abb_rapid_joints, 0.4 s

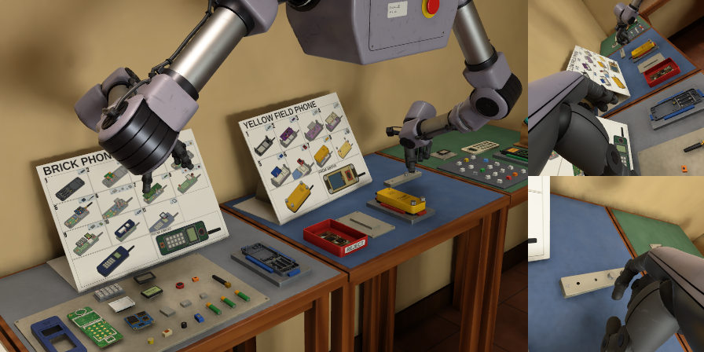R joints -19 28 81 -9 -42 70, 323 -545 64, 0 0 -100, 64 -77 -1, 10, tips 15 29 108, 22 64 110, 5 43 74, -11 40 66, -27 38 59. L joints -18 53 125 89 -68 -58, 319 281 269, 0 -17 -98, -18 97 -17, 96, tips 15 12 123, 26 -105 124, 5 -106 125, -16 -106 122, -40 -102 103. Torso joints 712. Base. Camera -832 924 767, 73 -58 -36, -63 -78 -3
T_ROB_R: MoveAbsJ [-18.9,28.5,80.6,-8.6,-42.3,69.9], vmax, fine, tool0;
T_ROB_R: g_MoveTo 10.2;
T_ROB_R: Set_thumb [15.5,28.6,108.5];
T_ROB_R: Set_index [22.4,64.2,109.7];
T_ROB_R: Set_middle [5.0,43.3,74.0];
T_ROB_R: Set_ring [-11.3,39.9,65.6];
T_ROB_R: Set_little [-27.1,37.6,59.1];
T_ROB_L: MoveAbsJ [-17.8,53.1,124.9,89.5,-68.3,-58.3], vmax, fine, tool0;
T_ROB_L: g_MoveTo 96.0;
T_ROB_L: Set_thumb [15.0,12.0,123.1];
T_ROB_L: Set_index [25.9,-105.5,124.4];
T_ROB_L: Set_middle [5.0,-106.2,125.3];
T_ROB_L: Set_ring [-16.1,-106.3,121.7];
T_ROB_L: Set_little [-39.7,-102.0,103.2];
Set_torso [712.2];
Set_base [0.0,0.0,0.0];

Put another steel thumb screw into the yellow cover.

T_ROB_R: MoveAbsJ [-2.0,29.2,58.5,-3.1,-34.7,60.6], vmax, fine, tool0;
T_ROB_R: Set_thumb [15.5,28.8,108.8];
T_ROB_R: Set_index [22.9,63.6,109.7];
T_ROB_R: Set_ring [-11.5,39.7,65.5];
T_ROB_R: Set_little [-27.4,38.0,59.5];
T_ROB_L: MoveAbsJ [-17.7,53.2,124.8,89.5,-68.3,-58.3], vmax, fine, tool0;
